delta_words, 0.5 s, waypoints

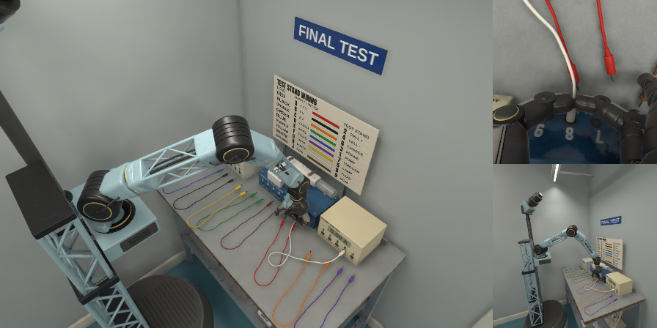R 183 1290 955, 6 100 6, -71 0 70, 0, tips 0 -13 159, 30 94 176, 0 8 161, -30 95 177. Camera 1326, -3 69 72, 100 4 0

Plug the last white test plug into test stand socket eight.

R right 2 up 1 away 1 tipaway 0t500507495i500501500m500490494r500500500
